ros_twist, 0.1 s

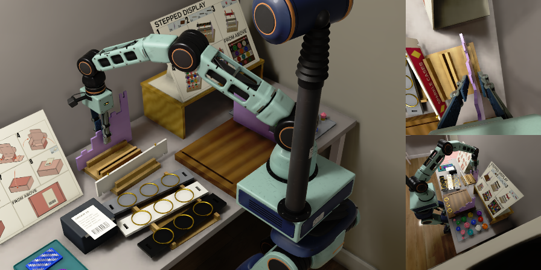R 632 240 102, 0 -1 -100, 100 3 0, 28. Base. Camera -635 1023 1206, 56 -56 -61, -71 -70 -1

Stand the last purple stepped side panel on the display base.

twist: {linear: {x: 0.000, y: 0.000, z: 0.000}, angular: {x: 0.00, y: 0.00, z: 0.00}}
gripper: {position: 0.000}
cmd_vel: {linear: {x: 0.000, y: 0.000}, angular: {z: 0.00}}
